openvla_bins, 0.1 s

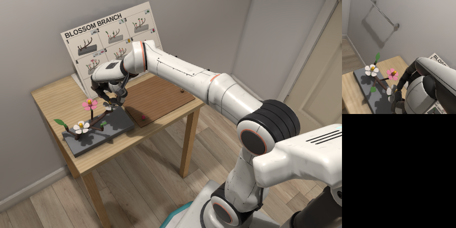R -221 -49 1066, -7 61 79, -88 -41 24, 0, tips 25 49 155, 27 76 157, 9 63 91, -14 60 82, -31 58 74. Base. Camera 997, 4 -62 -79

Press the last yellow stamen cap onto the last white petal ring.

128 128 128 128 128 128 0 128 128 128 128 128 128 128 128 128 128 128 128 128 128 128 128 128 128
